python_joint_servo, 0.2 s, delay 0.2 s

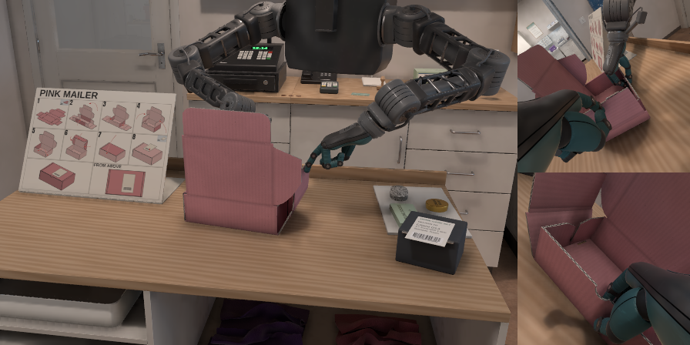R joints 65 30 -88 92 43 -55 46, 569 -37 34, -5 -3 -100, 90 44 -5, 0, tips 16 41 123, 22 55 124, 5 51 125, -12 51 122. L joints 65 51 -71 80 110 -60 -58, 597 227 132, 2 -10 -99, -28 95 -11, 0, tips 33 -78 94, 29 -111 121, 6 -40 64, -10 -38 59. Torso joints 417. Base. Camera 1666 606 547, -83 -45 -34, -47 88 0
right.servo_j([1.129, 0.524, -1.530, 1.597, 0.756, -0.957, 0.805])
right.gripper.move(0.000)
right.move_thumb(0.016, 0.041, 0.123)
right.move_index(0.022, 0.055, 0.124)
right.move_middle(0.005, 0.051, 0.125)
right.move_ring(-0.012, 0.051, 0.122)
left.servo_j([1.133, 0.887, -1.234, 1.389, 1.927, -1.044, -1.008])
left.gripper.move(0.000)
left.move_thumb(0.033, -0.078, 0.094)
left.move_index(0.029, -0.111, 0.121)
left.move_middle(0.006, -0.040, 0.064)
left.move_ring(-0.010, -0.038, 0.059)
torso.move(0.417)
base.move(0.000, 0.000, 0.000)

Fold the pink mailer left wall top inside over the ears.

right.servo_j([1.122, 0.523, -1.536, 1.593, 0.756, -0.954, 0.804])
right.move_thumb(0.015, 0.069, 0.109)
right.move_index(0.020, 0.041, 0.118)
right.move_middle(0.005, 0.037, 0.117)
right.move_ring(-0.012, 0.050, 0.122)
left.servo_j([1.133, 0.890, -1.235, 1.393, 1.927, -1.042, -1.005])
left.gripper.move(0.074)
left.move_thumb(0.020, 0.000, 0.126)
left.move_index(0.022, -0.106, 0.124)
left.move_middle(0.004, -0.091, 0.124)
left.move_ring(-0.012, -0.074, 0.119)
